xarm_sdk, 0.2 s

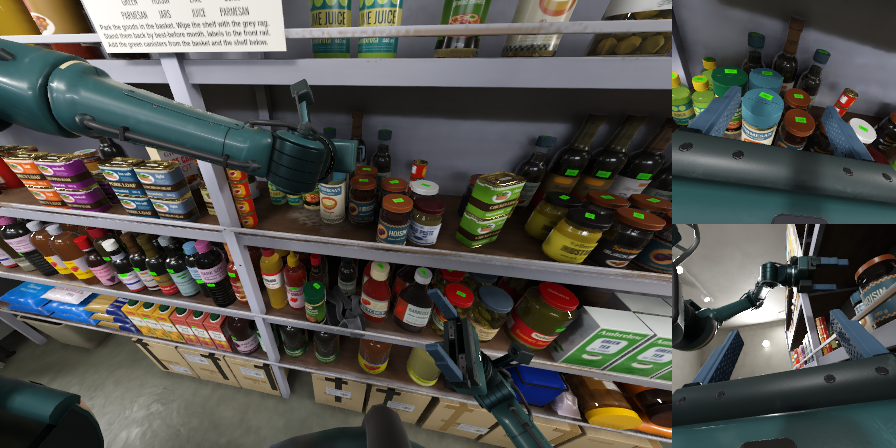R 364 -115 1083, 13 65 75, 98 -18 -1, 100. L 565 96 1302, 97 -5 -22, -5 -100 1, 93. Base. Head 10 35. Camera 116 15 1440, 81 14 -57, 17 -98 0
right.set_servo_cartesian([363.7, -114.6, 1083.2, -0.9, -41.7, -99.6])
right.set_gripper_position(773)
left.set_servo_cartesian([564.8, 96.0, 1302.3, 176.8, -77.5, 0.0])
left.set_gripper_position(719)
base.move(0.0, 0.0, 0.0)
head.move(10.0, 35.0)

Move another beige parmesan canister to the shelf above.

right.set_servo_cartesian([363.7, -114.7, 1083.2, -0.8, -41.7, -99.6])
left.set_servo_cartesian([591.2, 107.5, 1274.3, 176.8, -77.5, 1.5])
